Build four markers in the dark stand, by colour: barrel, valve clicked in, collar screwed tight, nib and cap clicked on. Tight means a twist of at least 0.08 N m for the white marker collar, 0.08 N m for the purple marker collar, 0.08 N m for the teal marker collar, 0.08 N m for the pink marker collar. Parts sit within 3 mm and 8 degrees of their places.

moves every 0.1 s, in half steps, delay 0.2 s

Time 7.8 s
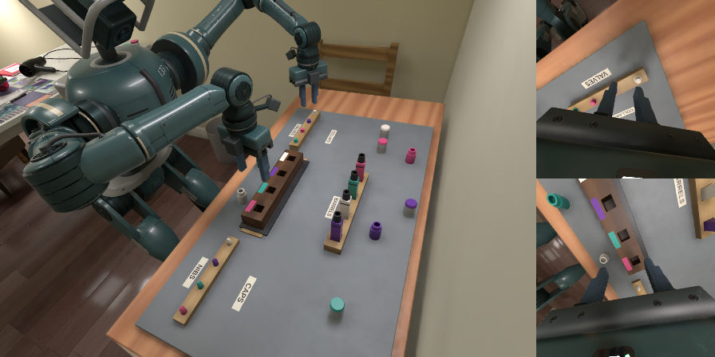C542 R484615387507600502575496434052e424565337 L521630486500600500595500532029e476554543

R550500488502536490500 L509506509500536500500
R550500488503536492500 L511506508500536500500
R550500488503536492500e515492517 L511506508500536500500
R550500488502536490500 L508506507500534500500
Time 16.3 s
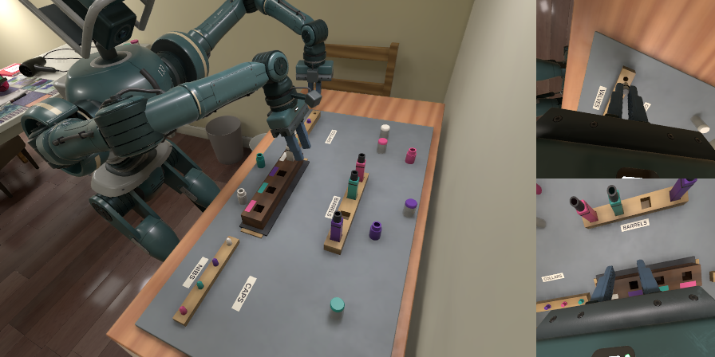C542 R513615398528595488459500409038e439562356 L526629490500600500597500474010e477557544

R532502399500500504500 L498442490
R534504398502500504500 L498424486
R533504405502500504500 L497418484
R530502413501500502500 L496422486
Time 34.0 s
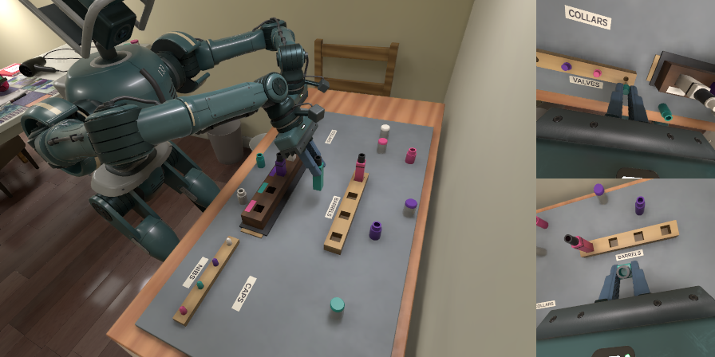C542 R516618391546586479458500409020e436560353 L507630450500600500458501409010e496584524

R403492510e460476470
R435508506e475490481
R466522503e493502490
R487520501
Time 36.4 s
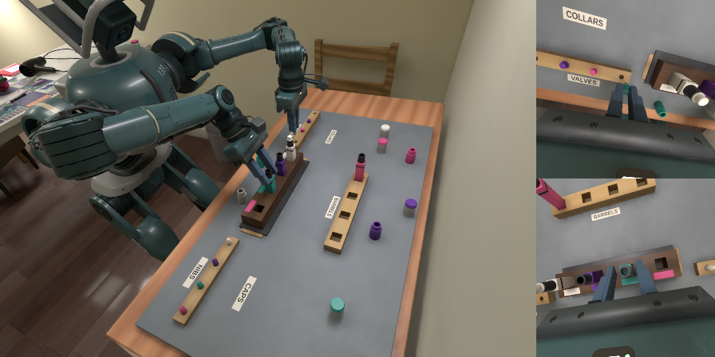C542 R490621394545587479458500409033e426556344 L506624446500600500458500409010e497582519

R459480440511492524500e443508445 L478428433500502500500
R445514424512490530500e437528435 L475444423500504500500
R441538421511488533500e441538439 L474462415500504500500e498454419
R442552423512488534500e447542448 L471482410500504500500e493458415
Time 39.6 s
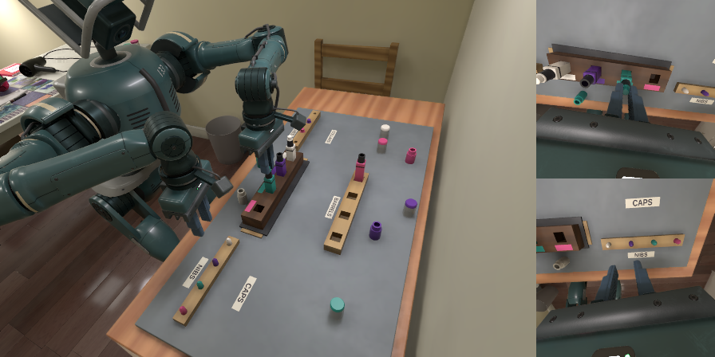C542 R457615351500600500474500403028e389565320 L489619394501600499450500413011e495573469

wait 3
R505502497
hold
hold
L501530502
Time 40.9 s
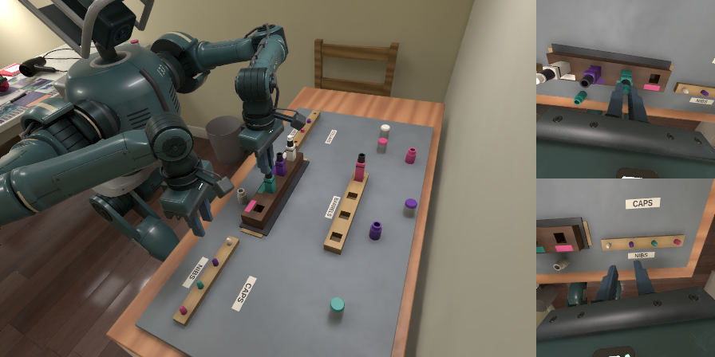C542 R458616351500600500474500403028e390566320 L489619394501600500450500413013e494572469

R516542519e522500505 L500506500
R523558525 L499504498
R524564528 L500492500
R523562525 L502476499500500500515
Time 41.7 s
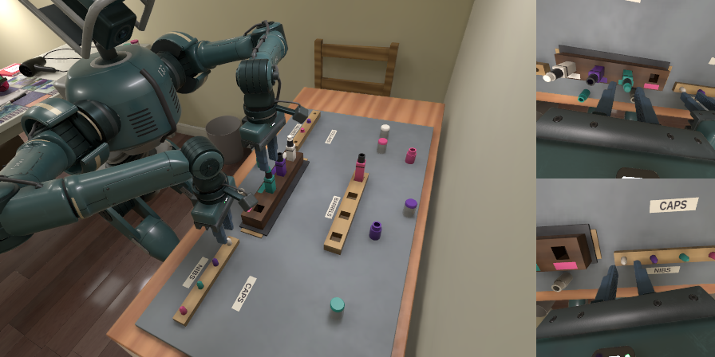C542 R465634359500600500474500403028e401570322 L492614395502600500451501413038e494570469

L601506517493492490500e509500524
L601508517492494488500
L602508516494494487500
L602510516496494486500
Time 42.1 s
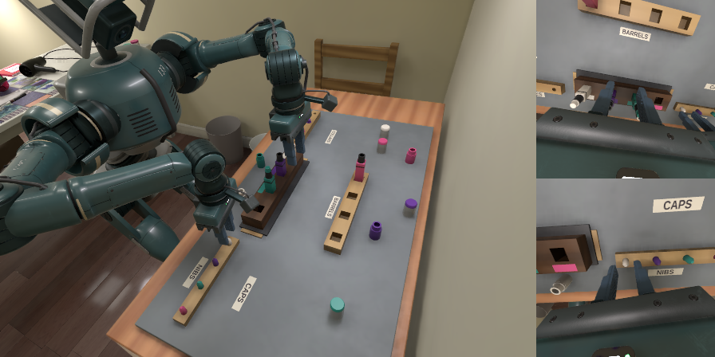C542 R465635359500600500474500403028e401570322 L512614398509600496455500411038e496570474

L602508516494492487500
L601506517494492487500
L598508516494494487500
L586508513495494489500e498504492
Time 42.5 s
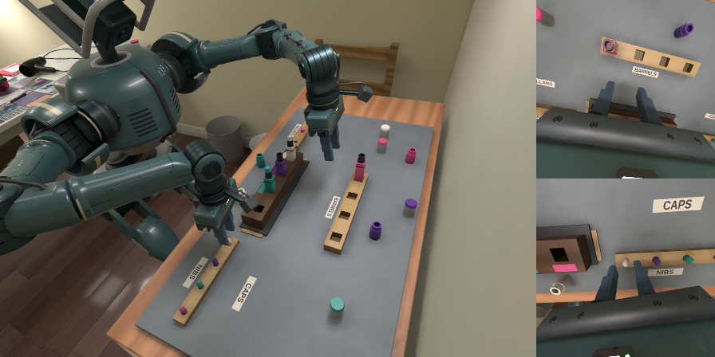C542 R465635359500600500474500403028e401570322 L534616402518598493460500408038e496573475

L561510509497496493500
L537508505497498495500
L516508501
hold
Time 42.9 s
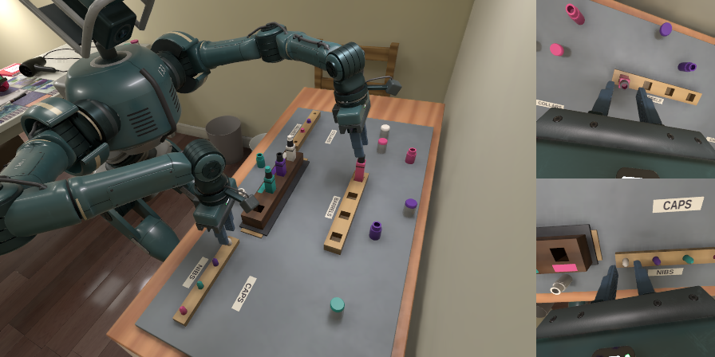C542 R465635359500600500474500403028e401570322 L547618404523597491463500407038e496574473

hold
L500500500
hold
hold
R498500501
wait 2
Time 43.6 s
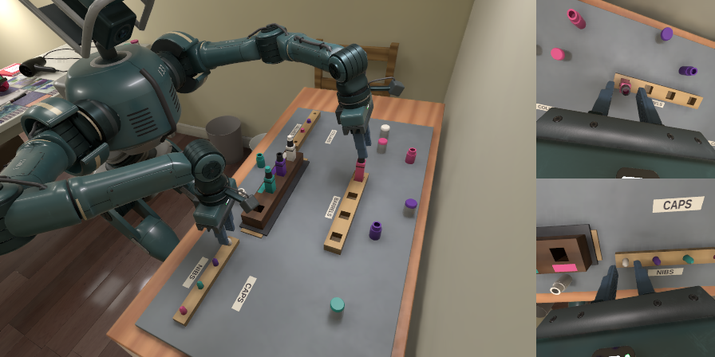C542 R465635360500600500474500403028e401570322 L548618404524597491463500407038e496574473

hold
R496488491 L496514500500498500495
R488476479 L493530499500496500500
R477466460 L495542498
R468460445 L497546499
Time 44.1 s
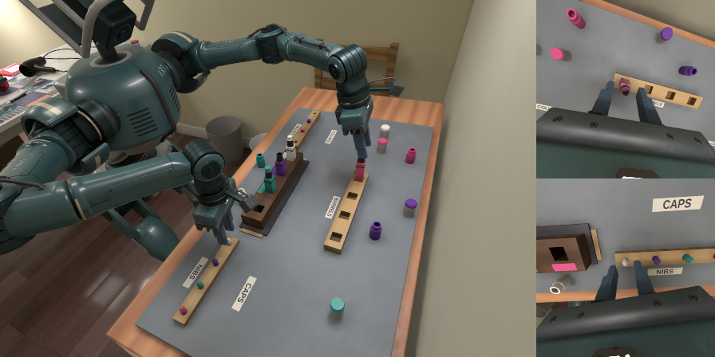C542 R464634359500600500474500403028e400570321 L548619404524597491463500407036e496575473

R461454434 L498544501
R459452431 L501538502500500500476
R461454430 L500522500
R463458435 L500508500
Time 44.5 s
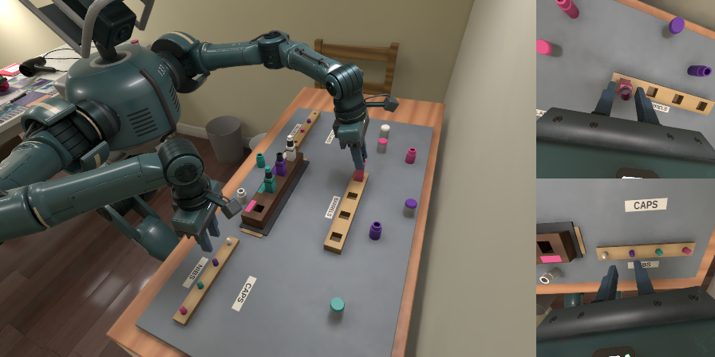C542 R457624346500600500474500403028e385570318 L547629404524597491464500407029e498580475

R473466451
R481480469
R491490486e490492502
L500500500
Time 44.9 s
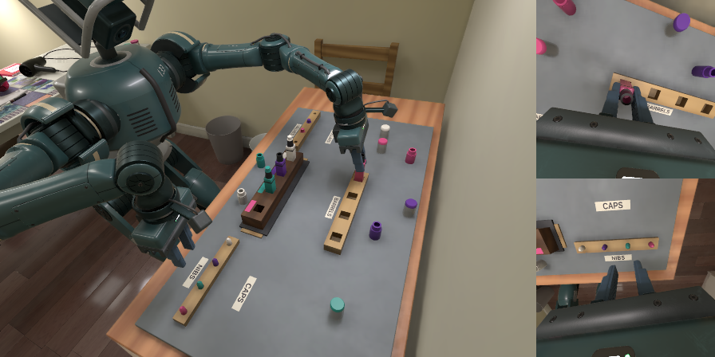C542 R450616334500600500474500403028e377571317 L547631404524597491464500407020e498581475

R502500499 L500486500
L497470499e497478499
L489456496
L473456490
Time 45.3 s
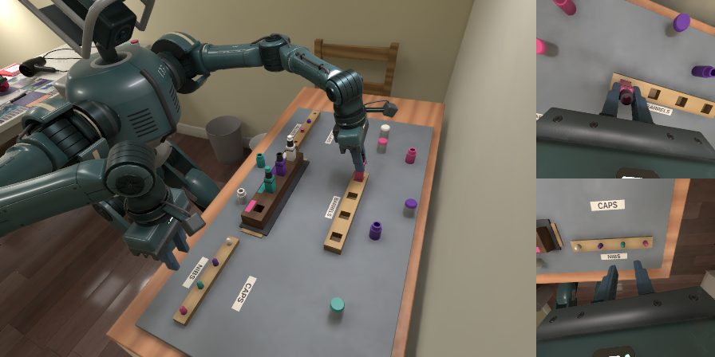C542 R449616333500600500474500403028e376569317 L547629404524597491464500407020e497579475

L445466477
L419476469500502500500
L405482462500504500500
L401482462500504500500e492478488
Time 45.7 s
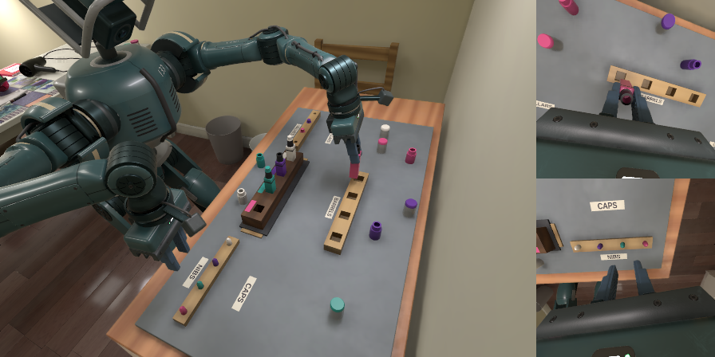C542 R449616333500600500474500403028e376569317 L539621401524597491464500407020e497575475

L399480459
L398480461501504502500
L398482461
L400482461500504500500
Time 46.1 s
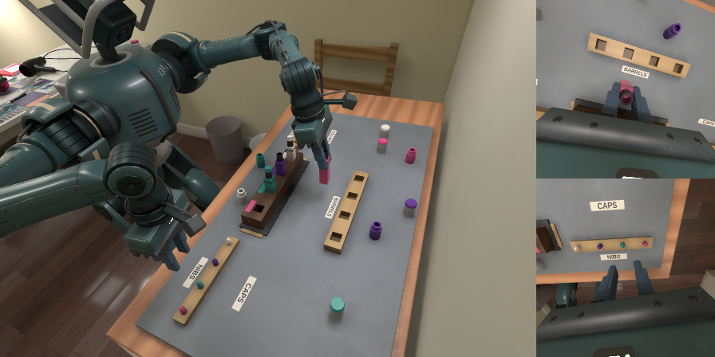C542 R449616333500600500474500403028e376570317 L520618393525596490462500407020e495571473

L397484460
L400488460500504500500e473478457
L411506466
L425524471
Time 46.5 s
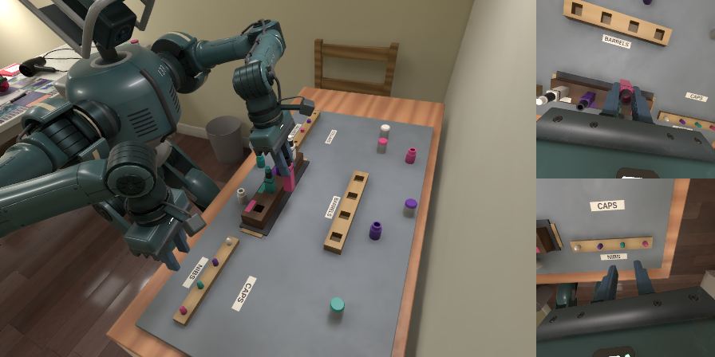C542 R449616333500600500474500403028e376569317 L496614384524596490460501409020e490567463

L454536482
L481536491
L496524497
L500508500500502500500
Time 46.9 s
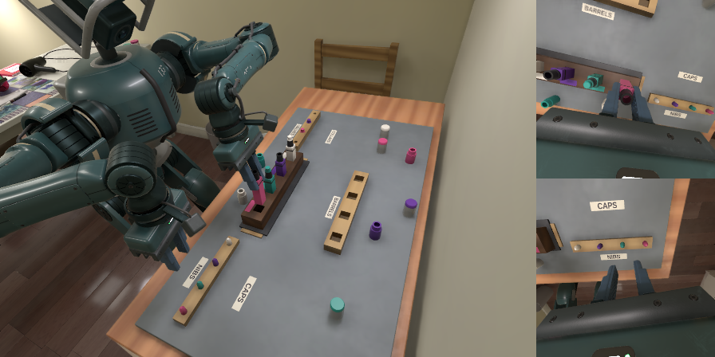C542 R449616333500600500474500403028e376569317 L483619379524597490459501409020e488569457

hold
hold
L500508500
L500516500
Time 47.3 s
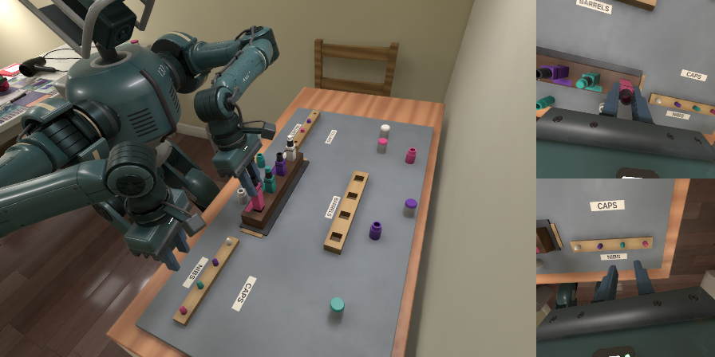C542 R449616333500600500474500403028e376569317 L482621379524597490458501409020e488570457

L498526501
L500530500
L500532500
L500530500500500500513
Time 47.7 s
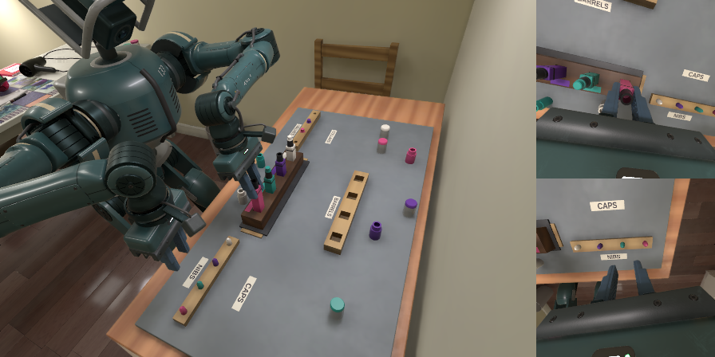C542 R449616333500600500474500403028e376569317 L482624379524597490458501409020e488571457

L500520500
hold
hold
L500500500498494501500
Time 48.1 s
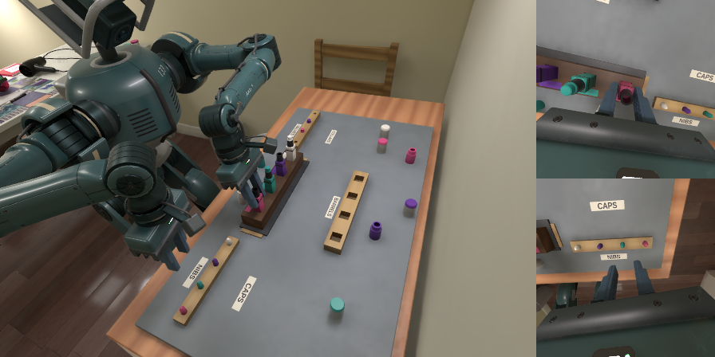C542 R449616333500600500474500403028e376569317 L482630379524597490458501409033e489574457

L500500500491460504500
L500500500482426508500e500498500
L500500500478408510500
L501500502478406510500
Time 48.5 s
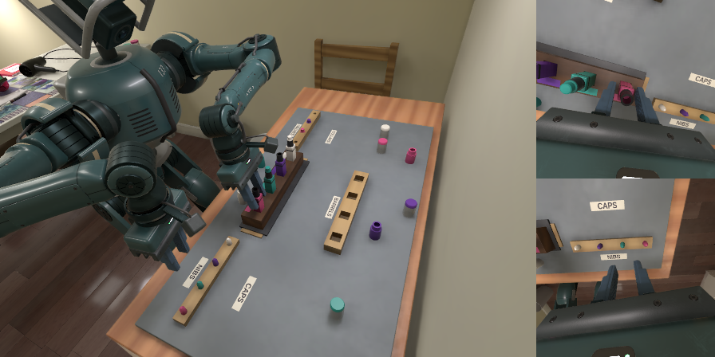C542 R449616333500600500474500403028e376569317 L482630379524597490476495403033e489574457

L500500500477406508500
L500496500477412508500e500500500
L497482499485444507500
L500464500
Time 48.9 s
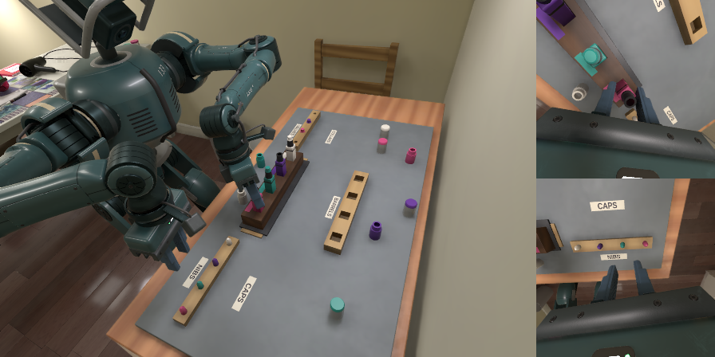C542 R449616333500600500474500403028e376569317 L482630379524597490543480412034e489575457

L500444500
L499434503500498500508
L494448507501488502500
L493470510499478503500
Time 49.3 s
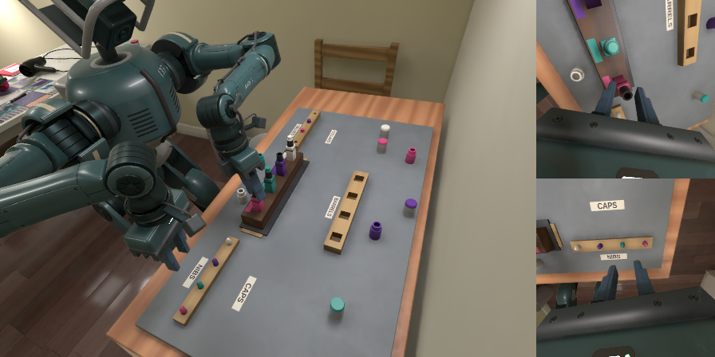C542 R449616333500600500474500403028e376570317 L482621379523597489558477421033e488570457

L493488510500470504500
L493494510500466504500
L492496511501464506500e495488498
L492498512501466506500e497492499
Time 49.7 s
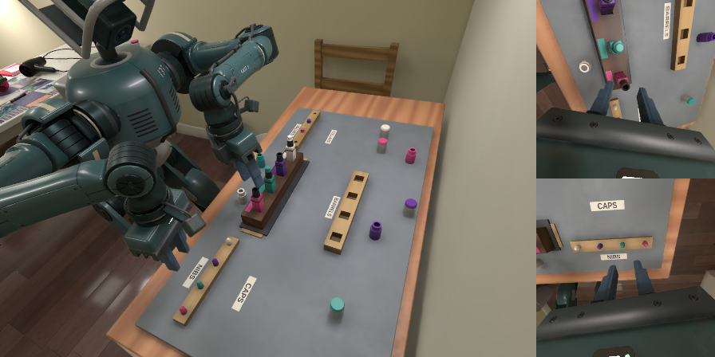C542 R449616333500600500474500403028e376570317 L481615381523597493571479433041e487568457

L492500512500466504500e499498498
L490502511500464504500
L490500511500464504500
L491500513499464507500
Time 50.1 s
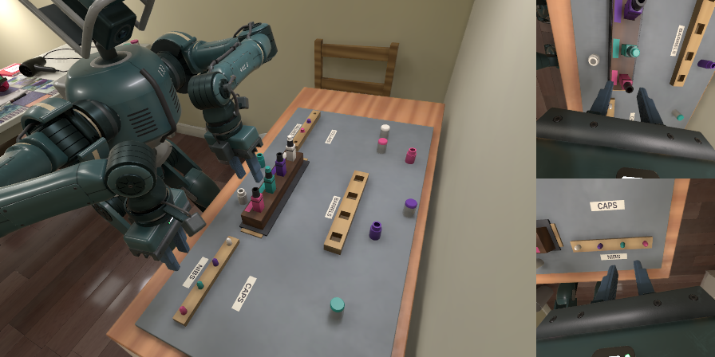C542 R449616333500600500474500403028e376569317 L479614383520598498585481451041e487567457

L492502512499464507500
L492502512501464506500
L492502511500464504500
L491504509500466504500
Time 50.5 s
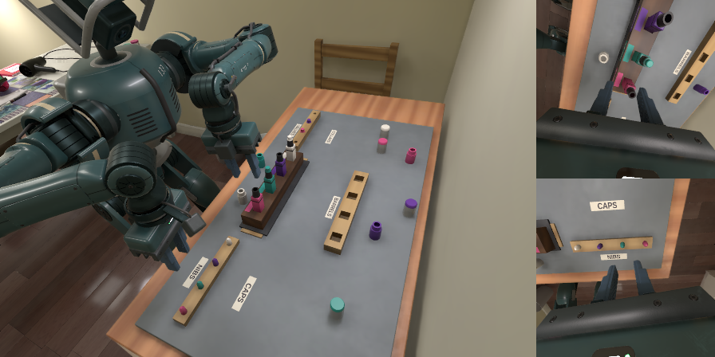C542 R449616333500600500474500403028e376569317 L477615386515599503597486478041e487568457

L492506511500466504500e502498504
L492506511498464505500
L491510513498464505500
L487520515496464506500
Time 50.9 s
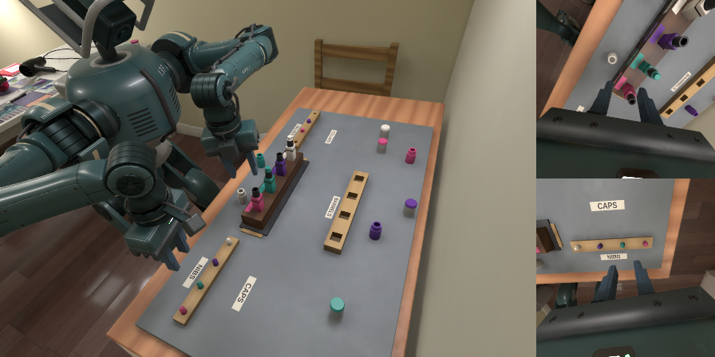C542 R449616333500600500474500403028e376569317 L475615388511599506599489504041e488568458

L489526514495464504500
L490530511495464503500
L490532511496464502500
L490532511496466502500
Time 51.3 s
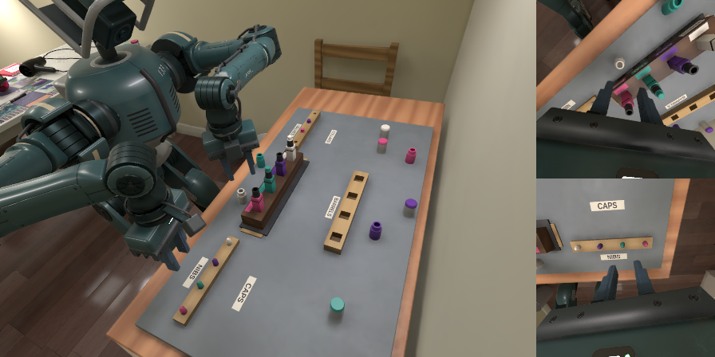C542 R449616333500600500474500403028e376569317 L473620391505600505595493531041e490571461

L492534511495464504500e510510517
L492534511495464504500e509510515
L492530511495466503500
L491528509496470502500
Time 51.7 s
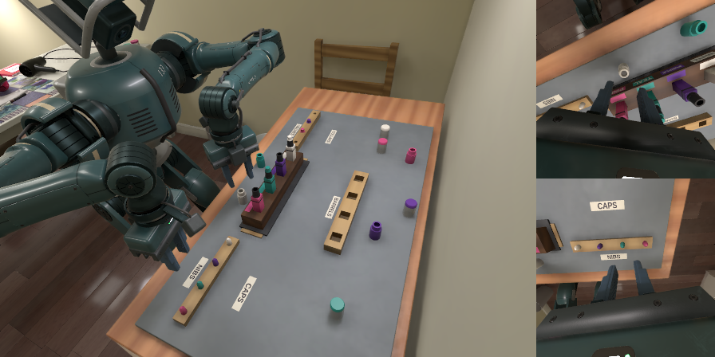C542 R449616333500600500474500403028e376570317 L471627393502600503584497555041e492574464

L494524507499478503500
L497520504499488503500
L498512501498494501500
hold
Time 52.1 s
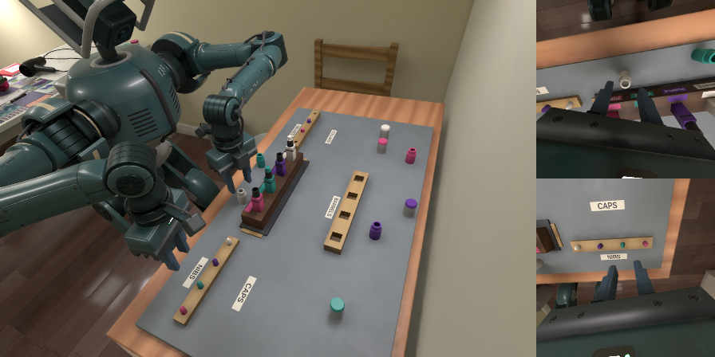C542 R449616333500600500474500403028e376569317 L470632395500600501572499569041e494576465

L500500500
hold
L500502500500500500496
L500510500
L499522498
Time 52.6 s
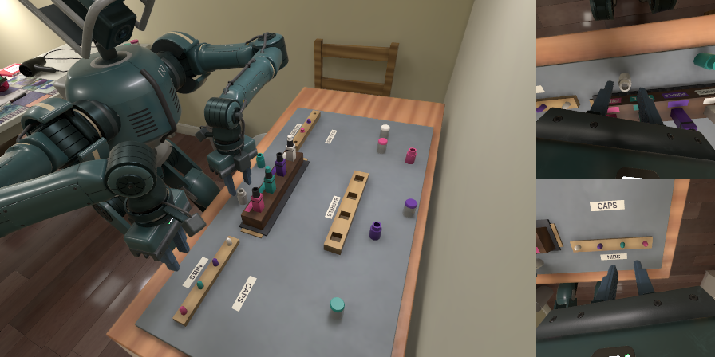C542 R449616333500600500474500403028e376569317 L469634395500600500570500571041e494577466

L499532498
L500534500
L501532502
L500526500
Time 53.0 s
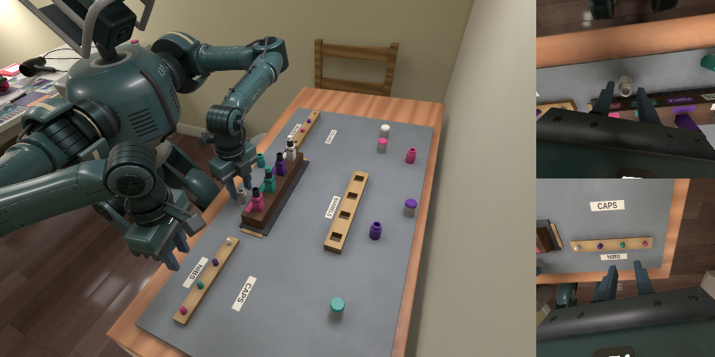C542 R449616333500600500474500403028e376569317 L469639395500600500570500571037e494580465

L500514500
hold
hold
L500500500500500500475
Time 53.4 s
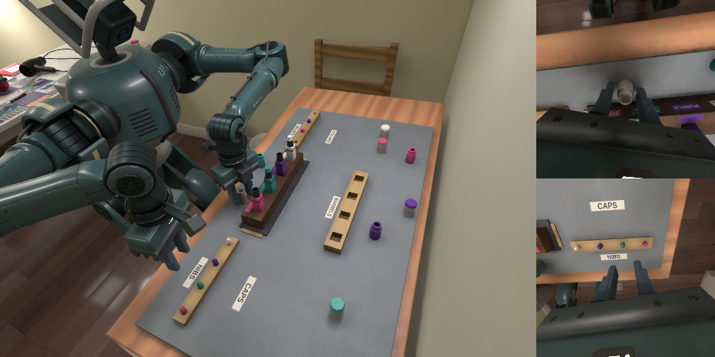C542 R449616333500600500474500403028e376569317 L469643395500600500570500571037e494582465

hold
hold
hold
L500498500
L501484502
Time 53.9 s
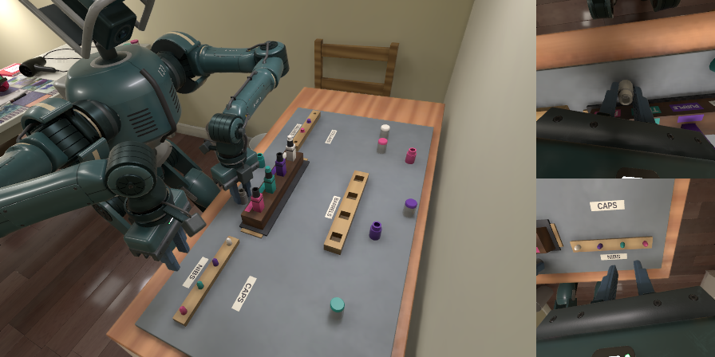C542 R449616333500600500474500403028e376569317 L469643395500600500570500571024e494582465

R501500502 L504466503
R506508513 L510456507500488500500
R514518526 L514452511500476500500
R525530544 L519450518500468500500e504466522
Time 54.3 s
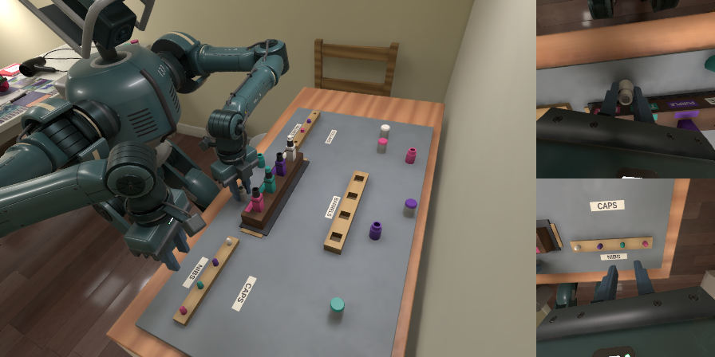C542 R449616333500600500474500403028e377569317 L470638395500600500570500572024e495579467

R533538557 L523450520500464500500
R540546567 L525450521502462499500
R542548571 L526450523502462499500
R539548570 L526452523500464500500
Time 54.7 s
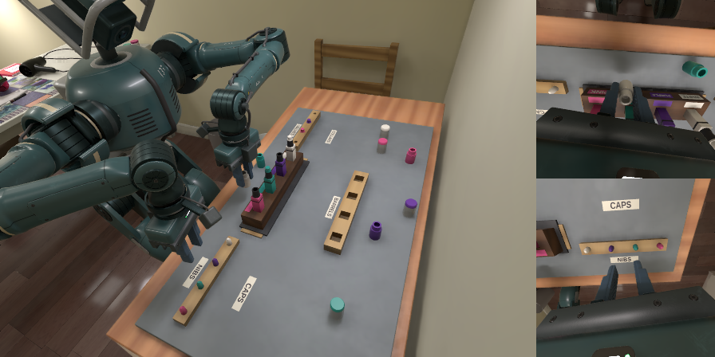C542 R455623343500600500474500403028e386569318 L474628399500600500550500586024e495573472

R536542563 L526456523500464500500
R526534545 L526462523500462500500
R514526525 L529468524500462500500
R507514510e511496504 L526476523500462500500
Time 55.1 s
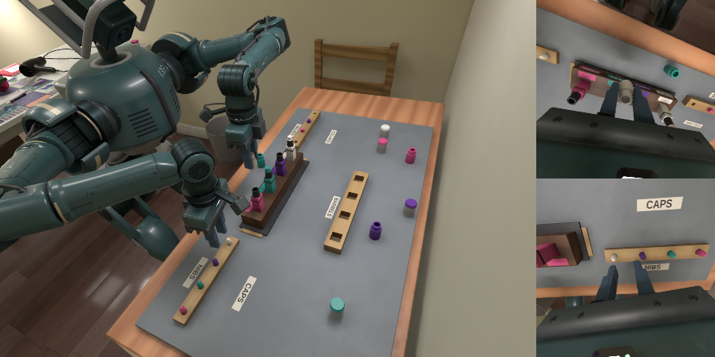C542 R463632357500600500474500403028e399570321 L480618404500600500525500597024e496568478

L523482520500464500500
L522488519502464499500
L522490519502462499500
L523492520500462500500
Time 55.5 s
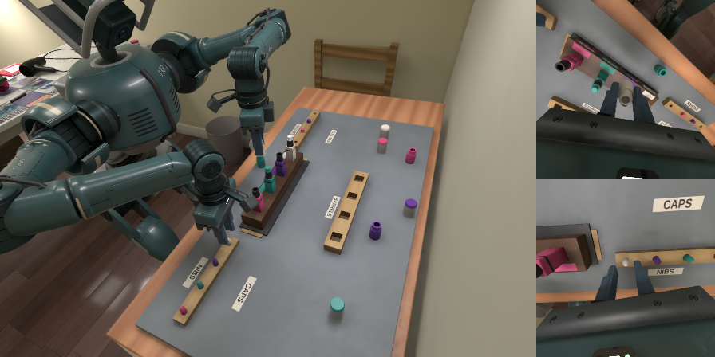C542 R465635360500600500474500403028e401569322 L485613408500600500501500600024e497566482

L524494522500464500500e501490526
L524496522500464500500e499488527
L525494521499462498500
L525494521499462498500
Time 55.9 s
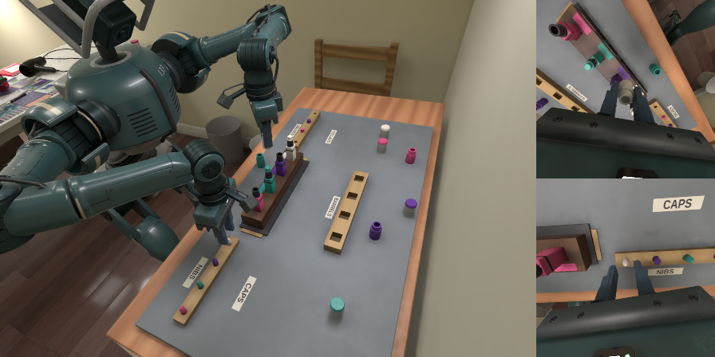C542 R465635360500600500474500403028e401569322 L490611413500600501470499595024e497564488

L524494522500462500500
L524496522500462500500
L525496521502464499500
L525494521502464499500
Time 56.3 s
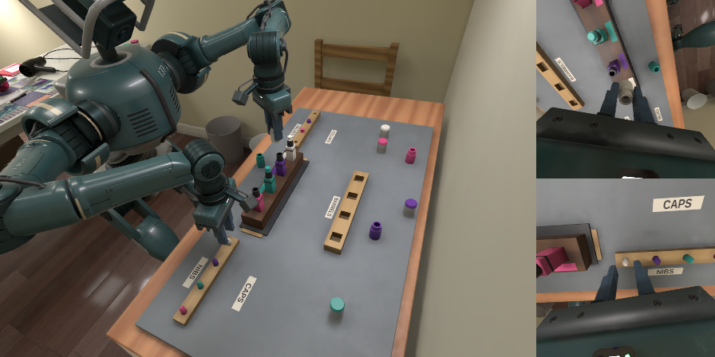C542 R465635360500600500474500403028e401569322 L495610418500600500444500583024e497563493

L524494522500464500500
L523498520500464500500
L519502518500468500500
L514512511500478500500
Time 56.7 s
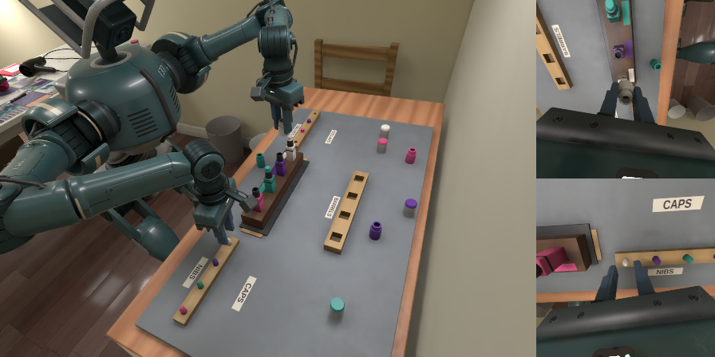C542 R465635359500600500474500403028e401569322 L500609422500600501427500568024e497563496

L508520507
L504518503500498500500
hold
hold
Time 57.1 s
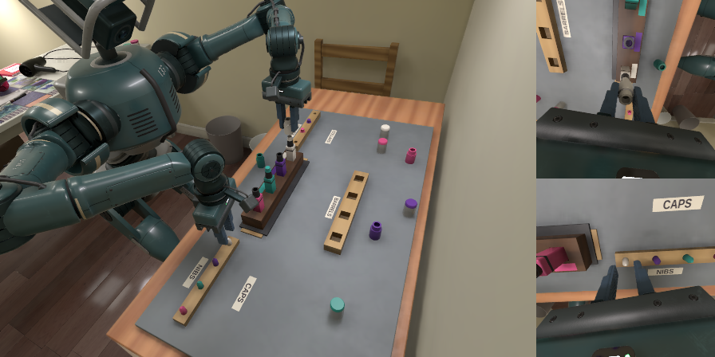C542 R465635359500600500474500403028e401569322 L503612424500600500416500555024e497564499

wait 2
R500508500500500500495 L500506500
R500518500 L499514498
R500522500 L500518500
R500520500 L500516500
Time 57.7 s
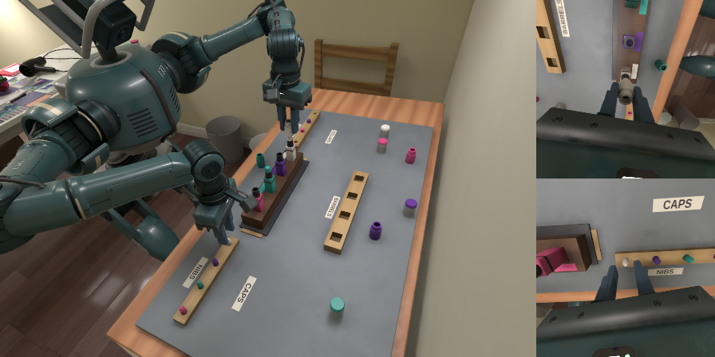C542 R465636359500600500474500403023e401570322 L503613425500600500416500555024e498565499

R501518502 L500514500
R500516500500500500477 L500512500
R500510500 L500510500
L500508500e499496503
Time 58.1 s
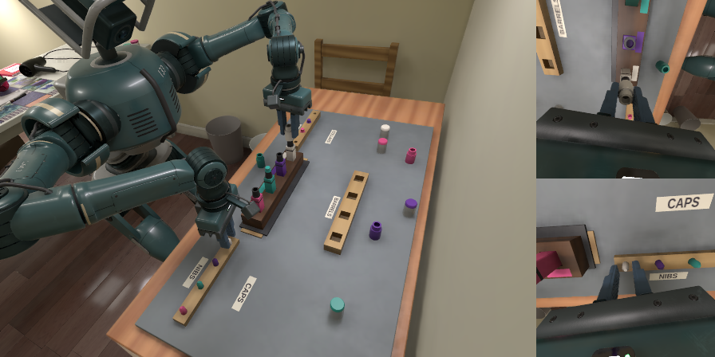C542 R465640360500600500474500403019e402572322 L503617424500600500416500555024e498566499

L500506500
R500498500
R500484500
R500468500
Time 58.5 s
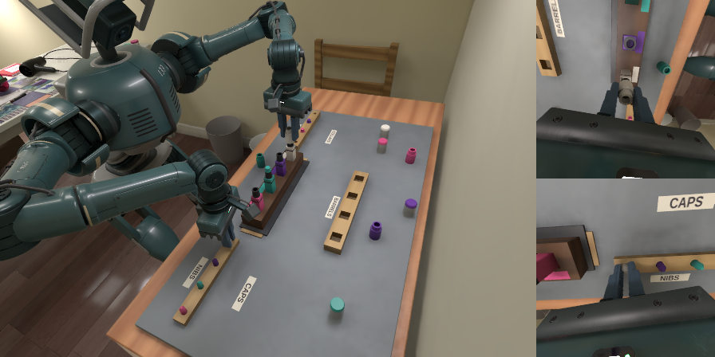C542 R465641360500600500474500403010e402572322 L503618424500600500416500555024e498566499

R500460500
R500462500
R500478500
R500492500
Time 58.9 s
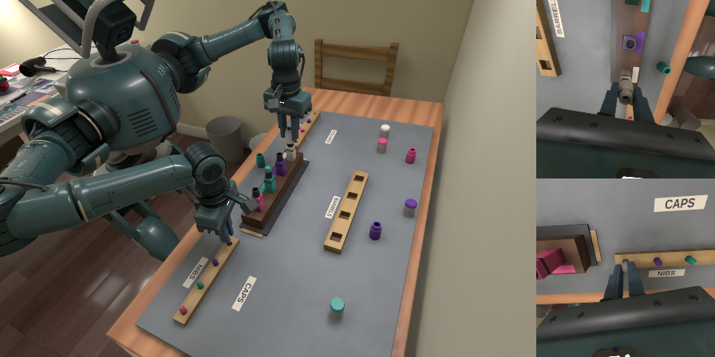C542 R465635360500600500474500403010e401570322 L503618424500600500416500555024e498566499

hold
hold
L500504500
L500508500
L500510500
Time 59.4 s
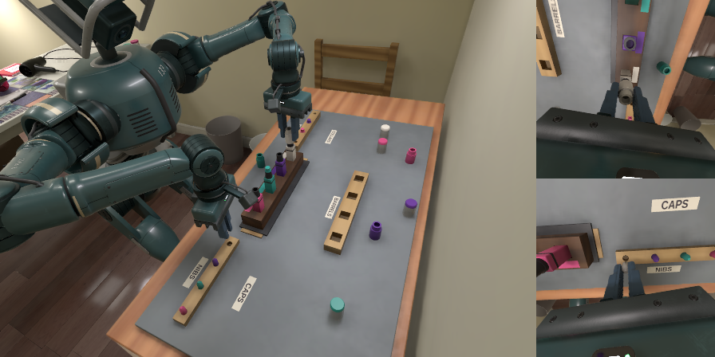C542 R465632360500600500474500403010e400569322 L503618424500600500416500555024e498566499

L500508500500506500500
L500508500500544500500
L501508502500586500500
L501508502500606500500
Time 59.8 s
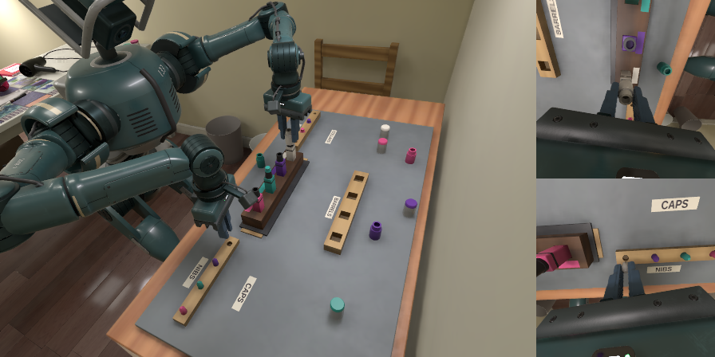C542 R465632360500600500474500403010e400569322 L503619424500600500419500559024e498567499

L500508500501612502500e503512501
L500508500501614502500e502508499
L500506500500614500500e503512501
L500506500500612500500
